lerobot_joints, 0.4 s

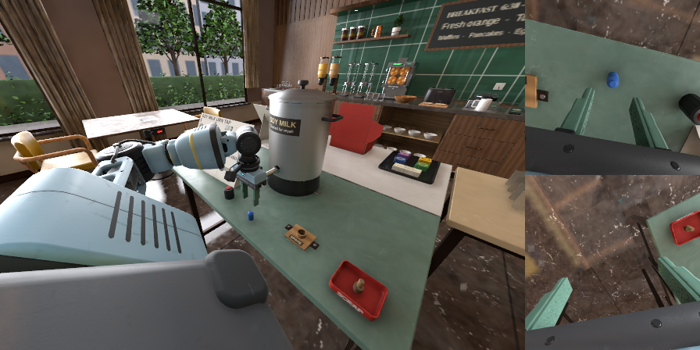R joints 154 27 -83 93 -59 109 -108, 448 -112 355, 0 0 -100, 0 100 0, 110. L joints -18 86 56 113 89 -96 34, 387 511 97, 0 1 -100, -23 97 1, 46. Torso joints 331. Camera 184 78 475, 43 74 -51, 86 -50 0
{"right_j1.pos": 154.4, "right_j2.pos": 27.2, "right_j3.pos": -83.3, "right_j4.pos": 92.8, "right_j5.pos": -58.9, "right_j6.pos": 108.5, "right_j7.pos": -107.6, "right_grip.pos": 100, "left_j1.pos": -17.7, "left_j2.pos": 86.1, "left_j3.pos": 55.8, "left_j4.pos": 113.3, "left_j5.pos": 89.3, "left_j6.pos": -96.3, "left_j7.pos": 33.6, "left_grip.pos": 42, "t1.pos": 330.7}

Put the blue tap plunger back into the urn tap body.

{"right_j1.pos": 154.4, "right_j2.pos": 27.3, "right_j3.pos": -83.3, "right_j4.pos": 92.8, "right_j5.pos": -58.9, "right_j6.pos": 108.5, "right_j7.pos": -107.6, "right_grip.pos": 100, "left_j1.pos": -19.2, "left_j2.pos": 85.7, "left_j3.pos": 53.1, "left_j4.pos": 113.4, "left_j5.pos": 87.6, "left_j6.pos": -92.4, "left_j7.pos": 33.4, "left_grip.pos": 42, "t1.pos": 330.8}
